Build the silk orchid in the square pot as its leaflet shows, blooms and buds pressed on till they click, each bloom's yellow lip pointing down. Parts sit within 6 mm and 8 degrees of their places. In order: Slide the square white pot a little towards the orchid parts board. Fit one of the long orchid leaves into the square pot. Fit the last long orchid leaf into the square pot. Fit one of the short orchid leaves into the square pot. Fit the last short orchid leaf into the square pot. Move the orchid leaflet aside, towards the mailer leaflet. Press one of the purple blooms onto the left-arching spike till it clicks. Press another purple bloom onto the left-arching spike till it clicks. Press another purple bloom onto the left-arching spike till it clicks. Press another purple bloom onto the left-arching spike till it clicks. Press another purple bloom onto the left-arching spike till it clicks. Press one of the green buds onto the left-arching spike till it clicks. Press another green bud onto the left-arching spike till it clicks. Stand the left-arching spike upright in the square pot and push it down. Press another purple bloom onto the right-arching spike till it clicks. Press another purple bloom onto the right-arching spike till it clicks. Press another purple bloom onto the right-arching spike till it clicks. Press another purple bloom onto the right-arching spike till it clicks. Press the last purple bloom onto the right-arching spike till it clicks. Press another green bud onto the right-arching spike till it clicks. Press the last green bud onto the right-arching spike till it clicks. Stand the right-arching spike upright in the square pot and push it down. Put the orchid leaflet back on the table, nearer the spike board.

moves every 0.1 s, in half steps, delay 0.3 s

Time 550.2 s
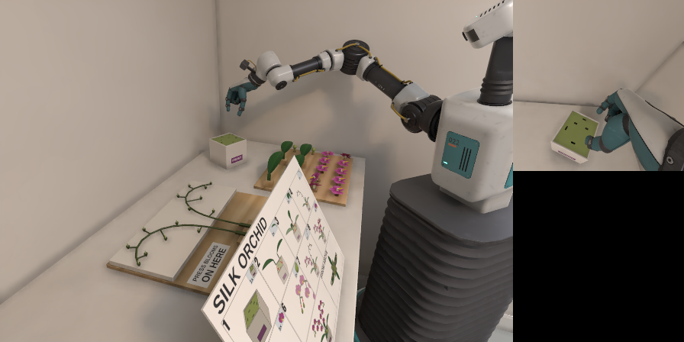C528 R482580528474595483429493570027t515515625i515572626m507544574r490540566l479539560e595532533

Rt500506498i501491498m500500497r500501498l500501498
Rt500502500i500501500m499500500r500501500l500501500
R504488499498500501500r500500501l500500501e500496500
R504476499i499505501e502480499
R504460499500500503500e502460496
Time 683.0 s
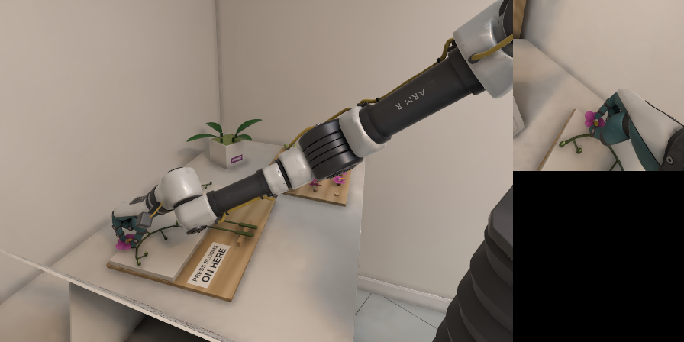C528 R428621384476597505406475525005t515532624i516560625m506544569r490541561l479540555e540556374

Ri500498499
Rt500501500i500499500
Rt500499500i500501500
Rt500496500i500503500
Rt500495500i500504500
hold
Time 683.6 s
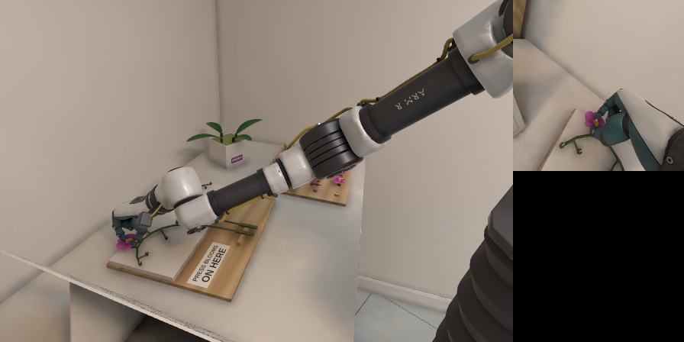C528 R428621384476597505406475525006t515532624i515561625m506544569r490541561l479540555e540555374

Ri499503500m500500502r500500502l500500502
Rr500499503l500499502
Rm500500502r500499504l500499503
Ri500501500m500500502r500500502
Rm500500502r500500502l500500502
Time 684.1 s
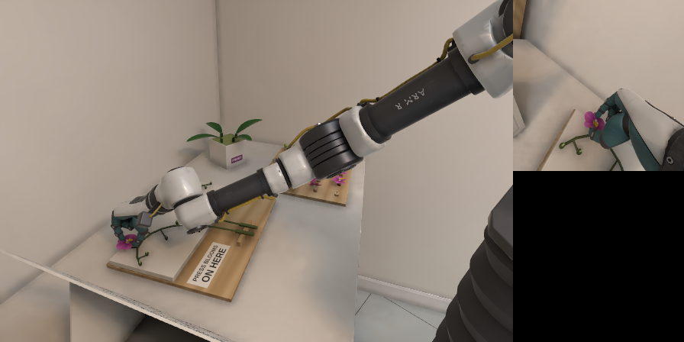C528 R428621384475597505406475525012t515527624i515566625m506544570r490541562l479540556e540555374

Rm500500502r500500502
Rm500500502
hold
Rm500500502 E491506
E469523
E444543
E430553
E439546
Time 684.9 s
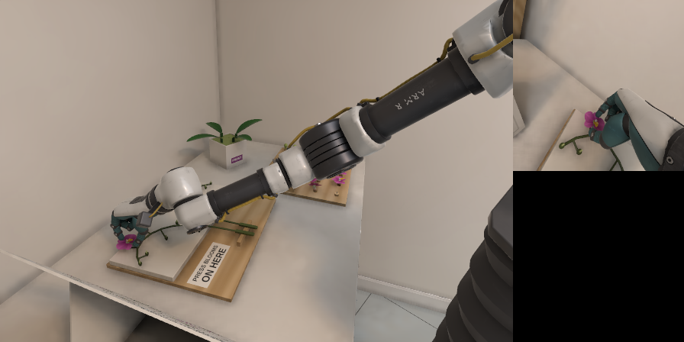C528 R428621384476597505406475525013t515527624i515567625m507543574r490540566l479539559e540555374

hold
hold
hold
hold
hold
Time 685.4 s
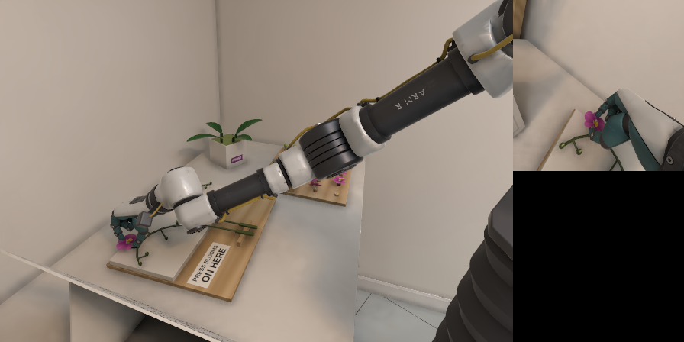C528 R428621384475597505406475525013t515527624i515567625m507543574r490540566l479539559e540555374

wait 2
R506486498t500503500i500498500m500500499
R510478500499502498500t501507499i501493499m500500498r500501498l500500499
R516474509497510495500t501500500i500499500m499500500r499500500l500500501
R522476519494518492500t500498500l500500501
R529480529492528488500m500500501r500500501
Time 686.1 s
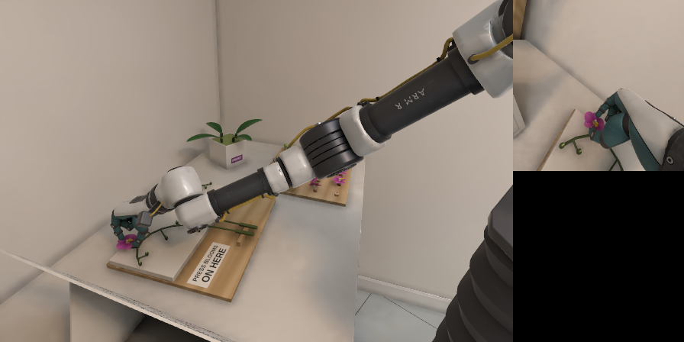C528 R429618385476597505407476526007t515531624i516563625m507543573r490540565l478539559e541555377

R534486532490534485500
R537490533489536483500
R539490529488538482500
R542488527488538482500
R546490522489538483500i500501500
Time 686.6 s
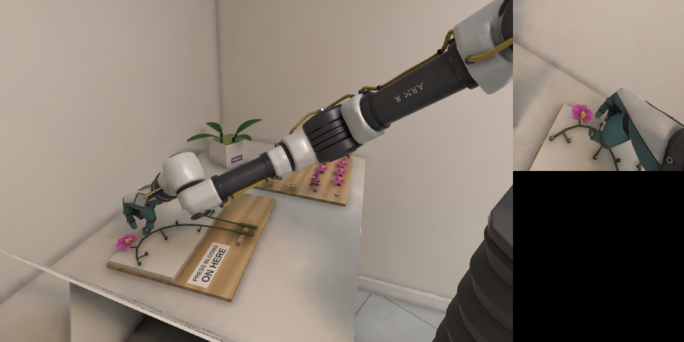C528 R436616392488599501414489551012t515528624i515565625m506544574r490540566l478539560e542550384

R550492520490538482500
R549492515490538482500
R551490514490538482500
R554492512490536482500
R556492511492538481500
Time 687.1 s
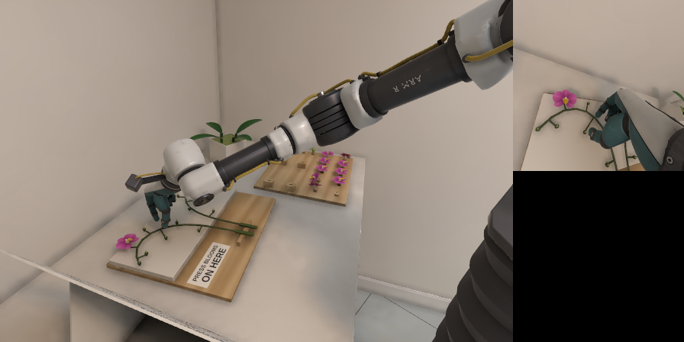C528 R448614397501600494435506576012t515528624i515566625m506544574r490540566l478539560e543543391

R556494508492538481500
R557494505492538481500
R557494505492538481500
R557494505494538480500
R557494505494538480500
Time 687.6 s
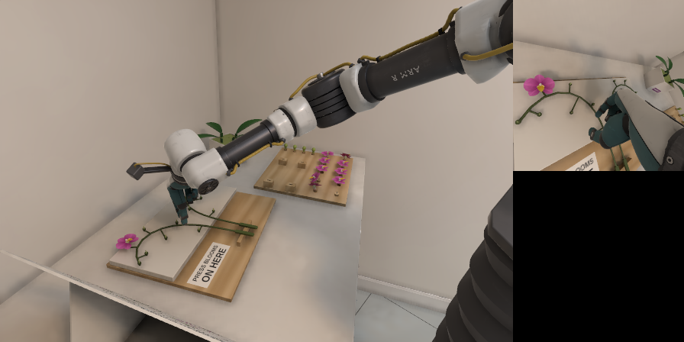C528 R460614399511598485461518590012t515528624i515566625m506544574r490540566l478539560e542535397

R557496505494538480500
R553494507493538483500
R552494508493538483500
R550492510493540483500
R548494511493540483500
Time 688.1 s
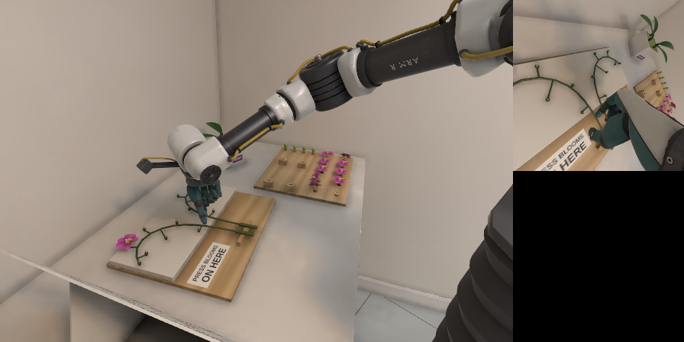C528 R474614400520595475495527596012t515528624i515566625m506544574r490540566l478539560e540526400

R547492512493538483500
R548492511495538482500
R547492512495538482500
R548492511493538483500
R548492511493538483500
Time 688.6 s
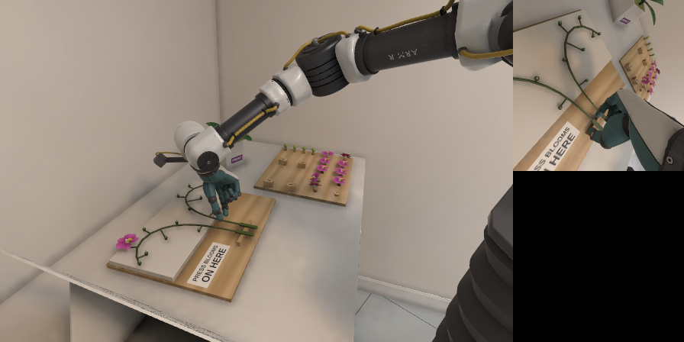C528 R486613403523589461535530589012t515528624i515566625m506544574r490540566l478539560e538520401

R550492510495538482500
R552494508494538480500
R555494506494538480500
R557496505494538480500
R557496502494536480500
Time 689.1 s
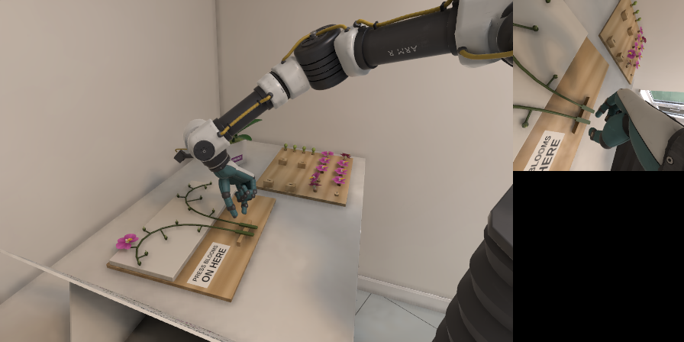C528 R496613405521584450563527573012t515528624i515566625m506544574r490540566l478539560e538517401

R556496501493536478500
R558496500493536478500
R558498497494536480500
R557498495495536479500
R557498495495536479500
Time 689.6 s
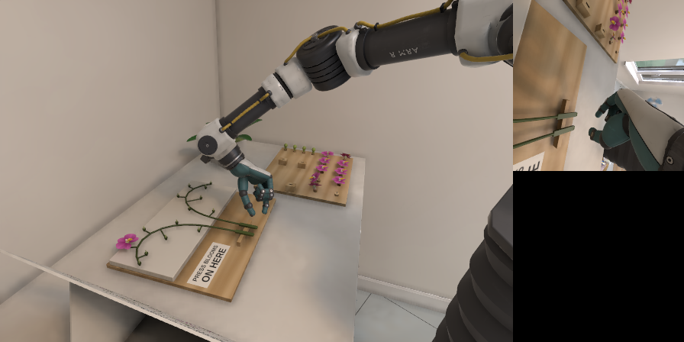C528 R509613406517577439586518547012t515528624i515566625m506544574r490540566l478539560e540519402

R556500493495538479500
R556500493495536479500
R554500495498538479500
R554500495498536479500
R553500496498538479500
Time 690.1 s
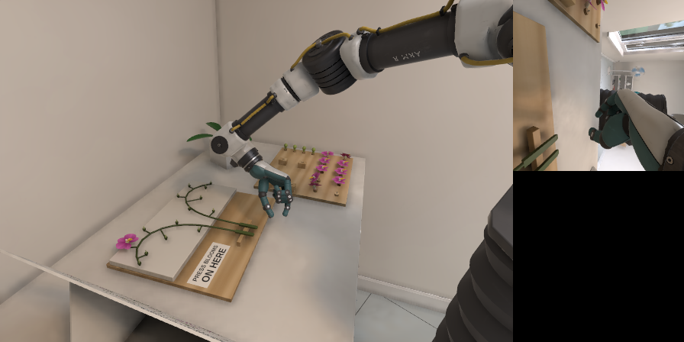C528 R521614405510572432598503517012t515528624i515566625m506544574r490540566l478539560e544521404

R552502494498538479500
R550502495500536478500
R545500496499534481500
R529498497501522487500
R512494497501510494500
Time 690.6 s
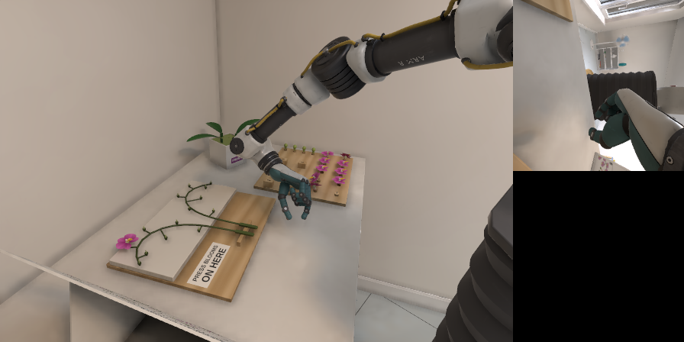C528 R533616405500571429598485486012t515528624i515566625m506544574r490540566l478539560e549524407

R502494496
hold
hold
hold
hold
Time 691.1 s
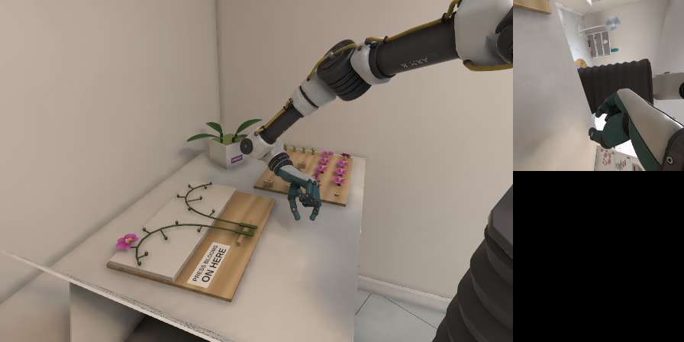C528 R537616405497571430595480476012t515528624i515566625m506544574r490540566l478539560e552524407

R501494494
R500492493
hold
R501494494
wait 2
R514496495501510494500
R525498498500520490500
R529498500502520489500
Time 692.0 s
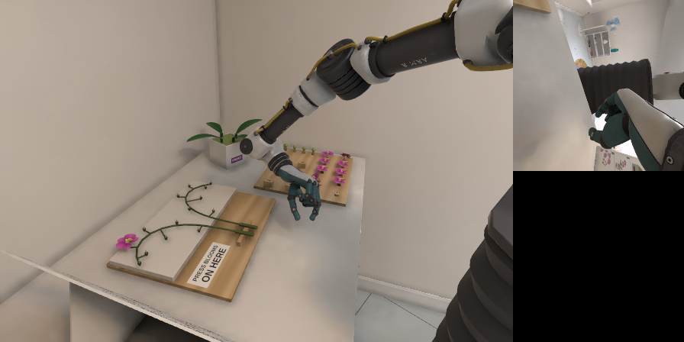C528 R537616405497571430595480476012t515528624i515566625m506544574r490540566l478539560e551524407

R521498498502516492500
hold
hold
R499494496
hold
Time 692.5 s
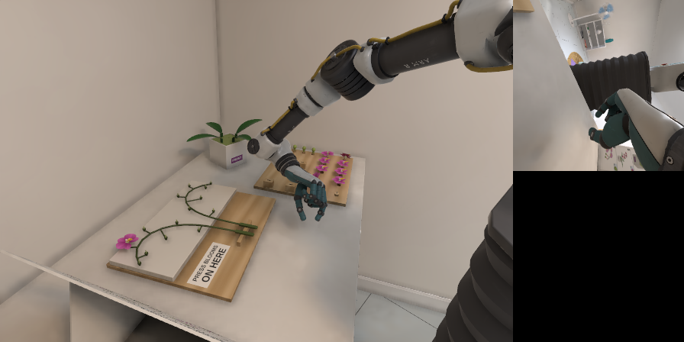C528 R541617405493572431589474464012t515528624i515566625m506544574r490540566l478539560e554525409

R502494496
B499499500
B496498501
B491496503
B486494505
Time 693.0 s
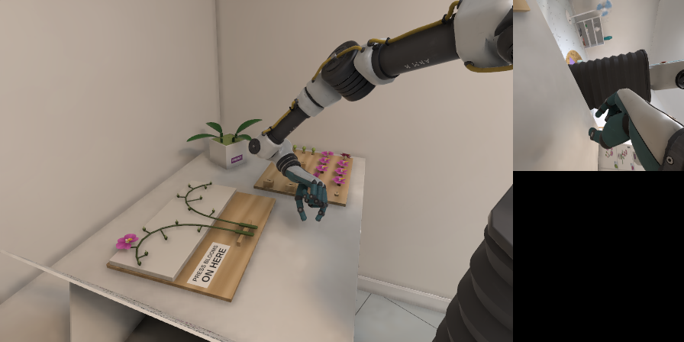C528 R541617405493572431589474463012t515528624i515566625m506544574r490540566l478539560e554525409

B481491506
B477489508
B473487509
B469485510
B466484511
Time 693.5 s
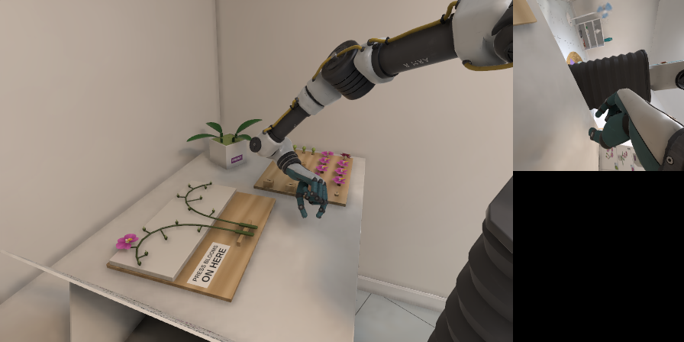C528 R543617412494572431590474465012t515528624i515566625m506544574r490540566l478539560e556525415

B463483512
B461481513
B459480514
B458480514
B457479514
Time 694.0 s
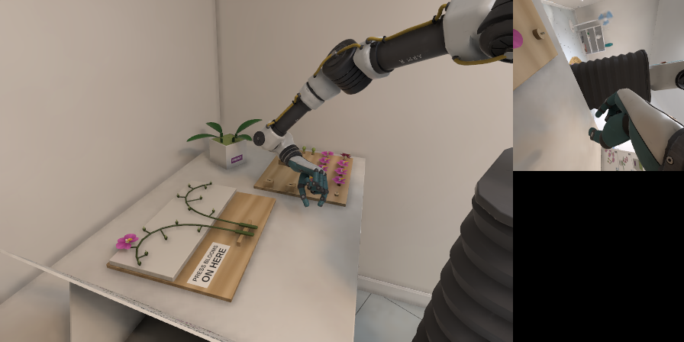C528 R546617425497572431591474468012t515528624i515566625m506544574r490540566l478539560e560525431

B456479514
B456479514
B458480514
B459480514
B461481513
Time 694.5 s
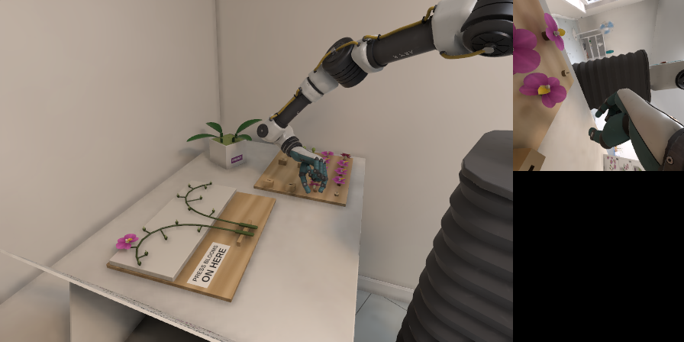C528 R551617446501572430593474474012t515528624i515566625m506544574r490540566l478539560e563525451

B464483512
B467484511
B470486510
B474488509
B479490507
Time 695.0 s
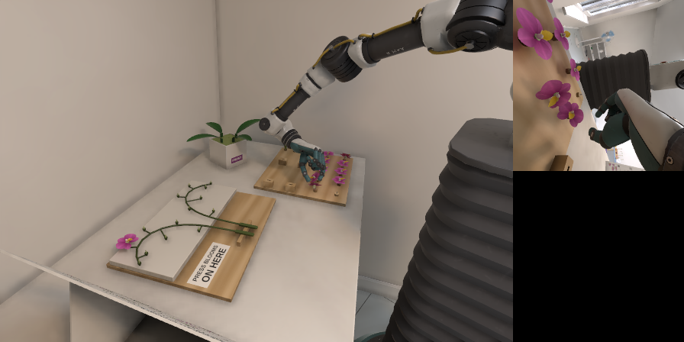C528 R553617462504572430594474478012t515528624i515566625m506544574r490540566l478539560e565525469

B483492505
B487494504
B492496503
hold
hold
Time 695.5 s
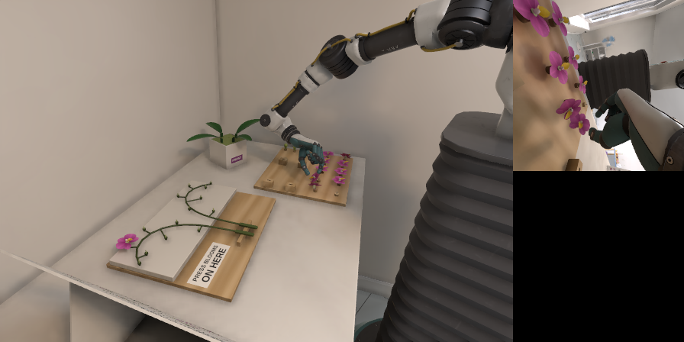C528 R554617472505572431594474480012t515528624i515566625m506544574r490540566l478539560e566524478

hold
hold
hold
R504498498
R504506494
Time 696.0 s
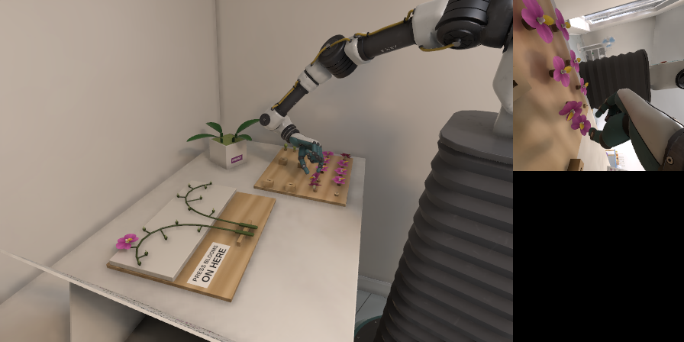C528 R554617473506572431594474480012t515528624i515566625m506544574r490540566l478539560e566525479

R502516490
R503524486503502501500
R504526483503504501500
R505524482503504503500
R504520483
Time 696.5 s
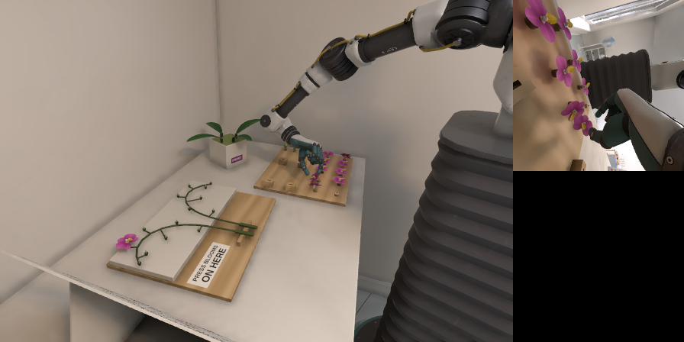C528 R554620472506572431594474480012t515528624i515566625m506544574r490540566l478539560e568529478

R503512486503502501500
R503506486
R502502490
hold
hold
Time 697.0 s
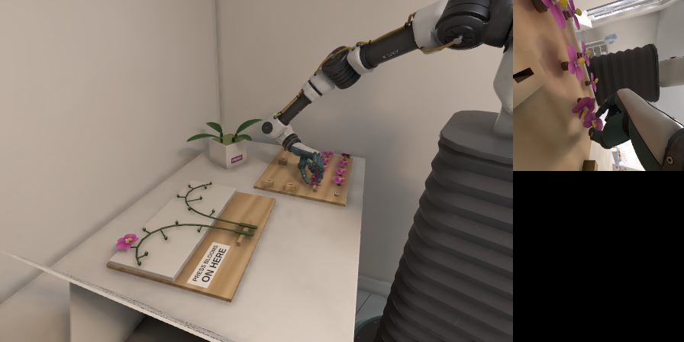C528 R554626469503573432594475477012t515528624i515566625m506544574r490540566l478539560e569532477

hold
Rt500504500i500496500
R500494496
Rt500504500i500496500
Rt499504500i500496500
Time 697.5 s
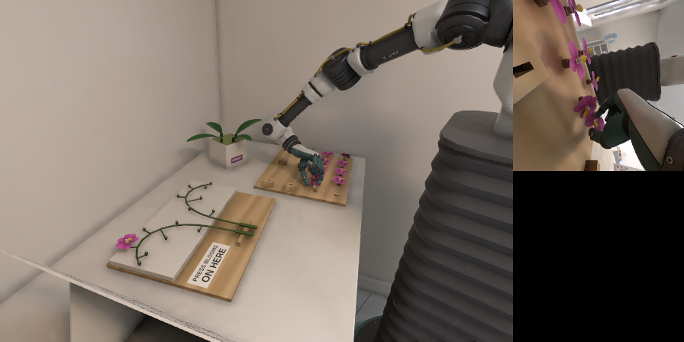C528 R554626469503573432594475477012t515528624i515566625m506544574r490540566l478539560e569533477

Ri500496500
Rt500504500i501495500
Rt500501500i500498500
Rt501503499i501496499m500500498r500500498l501500498
Rm500500497r500500497
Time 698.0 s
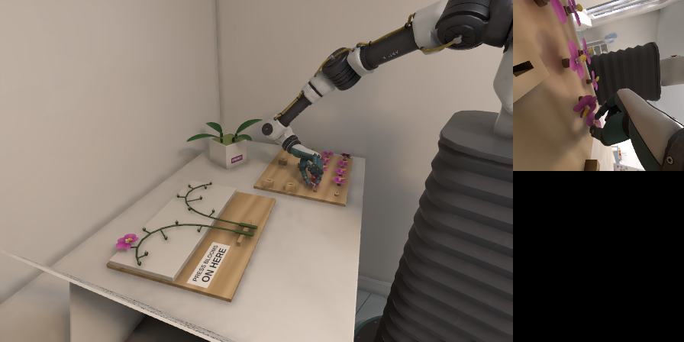C528 R554626469503573432594475477004t515533624i515561626m507543574r490540566l478539560e569533477

Rt501506498i501494498m500500497r500500497l501500497
Rt500505499m500500497r500500497
Rm500500497l500500498
Rr500501498l500501498
hold
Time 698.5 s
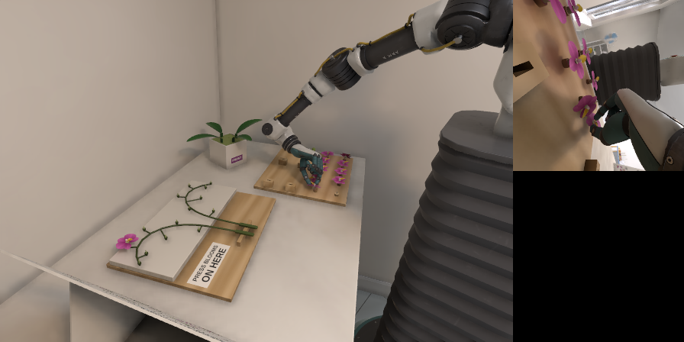C528 R554626469503573432594475477001t515535624i516559625m507544571r490540563l479539557e569533477

hold
Rt500502500i500498500
Rt500499500i500501500r500499501l500499501
Rt500498500i500502500
Rt500496500i499504500
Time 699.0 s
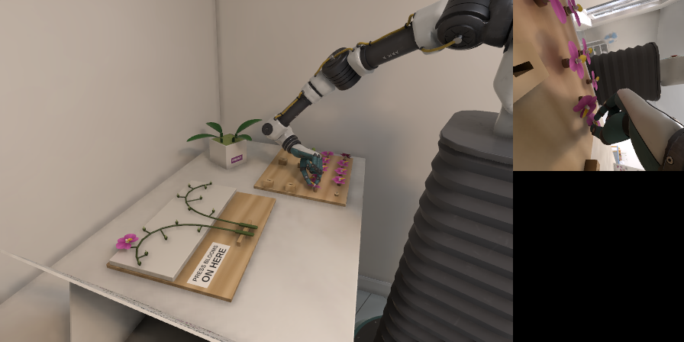C528 R554626469503573432594475477001t515535624i516559625m507544569r490541561l479540555e569533477

Rt500489500i499511500m500500502r500500501l500500501
Rt500486500i499512500r500500502l500500502
Rt501491500m500499503
Rm500500502r500500502l500500502
Rm500500502r500500502
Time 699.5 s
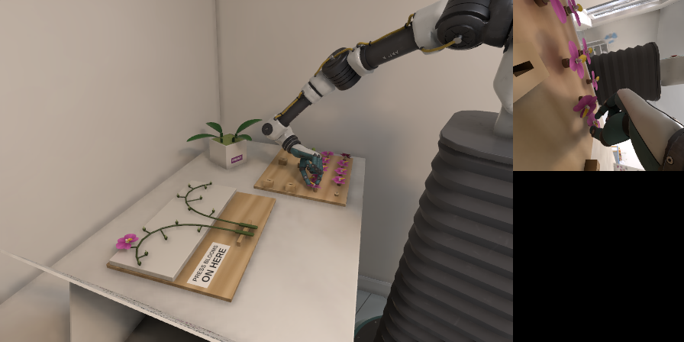C528 R554626469503573432594475477012t515528624i515566626m507544570r491540562l478539556e569533477

Rm500500502l501500501
Rl501500501
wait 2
R501480508
R502468519
R501466523
R500474515
